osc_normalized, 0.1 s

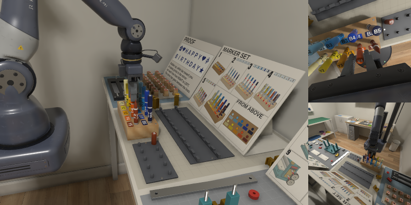R 397 83 133, 0 -1 -100, -1 -100 1, 26. Base. Camera 247 -653 441, 27 87 -41, 96 -29 2

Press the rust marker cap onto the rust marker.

[0.000, 0.000, 0.051, 0.000, 0.000, 0.000, 0.52, 0.000, 0.000, 0.000]
